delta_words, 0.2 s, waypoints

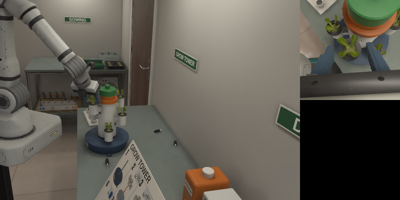R -239 442 1123, 17 81 55, 96 -1 -28, 55. Base. Camera 1509, 2 36 93, 100 -6 0

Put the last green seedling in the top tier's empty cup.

R left 8 up 27 near 19 tipaway 0
